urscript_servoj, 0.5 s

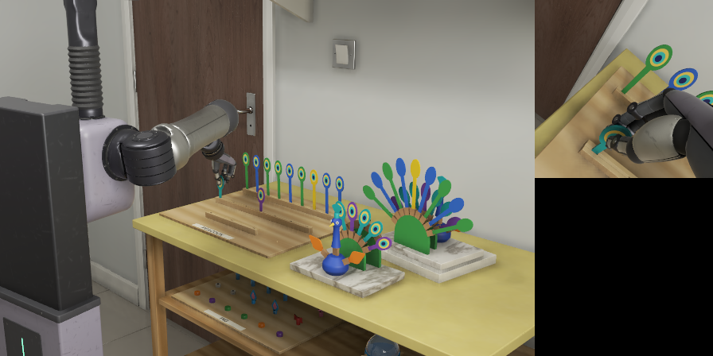R joints 100 -4 59 60 -102 -50 91, 627 128 74, 3 21 -98, 98 -19 -1, 0, tips 13 36 104, 21 45 105, 6 46 105, -8 34 53. Torso joints 731. Base. Camera -918 -1206 660, 77 58 -27, 60 -80 -1
servoj([1.7505, -0.0653, 1.0245, 1.0423, -1.7826, -0.8650, 1.5899])
rq_move(255)
set_thumb([0.013, 0.036, 0.104])
set_index([0.021, 0.045, 0.105])
set_middle([0.006, 0.046, 0.105])
set_ring([-0.008, 0.034, 0.053])
set_torso([0.731])
set_base([0.000, 0.000, 0.0000])

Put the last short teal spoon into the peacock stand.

servoj([1.8733, 0.0693, 1.0470, 1.2535, -1.7816, -0.9422, 1.5861])
set_thumb([0.019, 0.073, 0.079])
set_index([0.015, 0.026, 0.094])
set_middle([0.003, 0.027, 0.093])
set_ring([-0.008, 0.034, 0.050])
